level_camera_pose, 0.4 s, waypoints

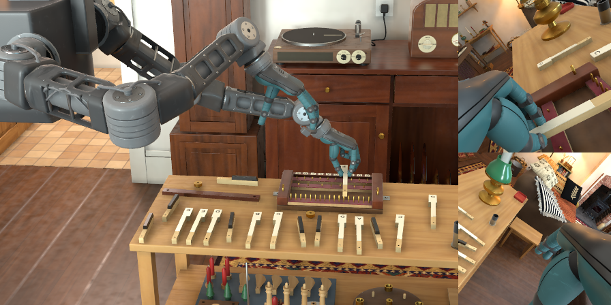R 108 612 1619, 0 100 0, 98 0 -18, 96, tips 15 -12 123, 21 106 124, 4 106 125, -13 107 122. L 312 949 2065, 11 99 -8, -99 12 10, 8, tips 15 -32 124, 24 -54 126, 6 -55 126, -10 -43 56. Base. Camera 1019, -2 39 92, 100 4 0
R527653655500600500598500482096t500500500i500500500m500500500r500500500 L578737766511599492401512510008t500500500i500500500m500500500r500500500 B500500500

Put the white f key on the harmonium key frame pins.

L578738766510599492401511512000t501487495i498506497m499508496
